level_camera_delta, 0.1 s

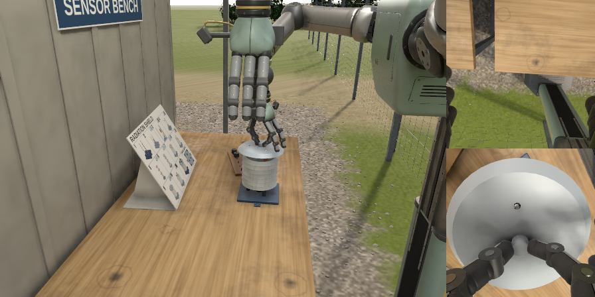R 134 450 1173, 2 100 -3, 78 -4 -62, 11, tips 0 -15 144, 23 78 145, 0 13 146, -23 77 145. L 51 164 643, 0 100 0, 16 0 99, 126, tips 0 76 145, 23 -74 147, 0 -74 147, -23 -74 147. Base. Camera 660, 0 38 93, 100 0 0

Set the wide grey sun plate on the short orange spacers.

R500500501500500500489t500519491i500500500m500471484r500500500 L500500500 B500500500
